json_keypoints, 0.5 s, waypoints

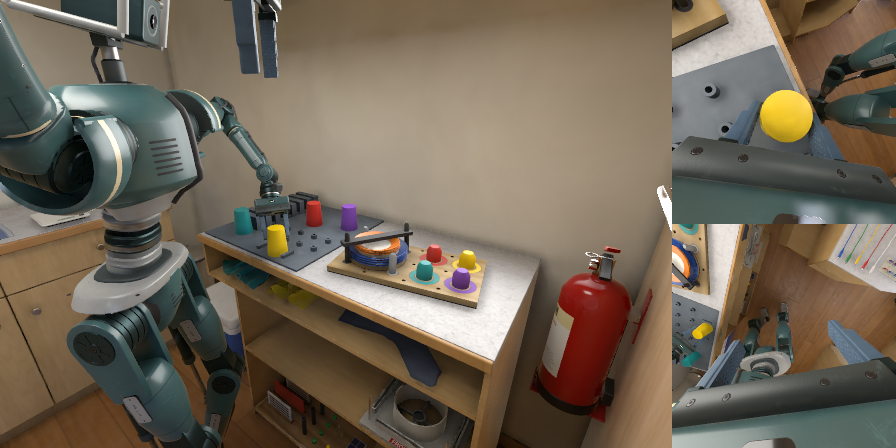R 360 -209 1374, 0 0 -100, 0 -100 0, 110. L 248 292 914, 18 -55 -82, -95 -30 0, 60. Base. Camera 467 -693 1341, -2 93 -37, 100 2 -2
{"right": {"points": [360.2, -209.2, 1494.2, 360.2, -144.1, 1374.2, 360.2, -274.1, 1374.2]}, "left": {"points": [226.2, 357.6, 1011.5, 209.3, 279.3, 913.5, 285.7, 303.7, 913.7]}, "base": [0.0, 0.0, 0.000]}

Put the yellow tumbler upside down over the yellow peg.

{"left": {"points": [226.1, 357.6, 1023.4, 211.7, 280.1, 925.4, 283.2, 302.9, 925.6]}, "base": [0.1, -0.1, 0.000]}
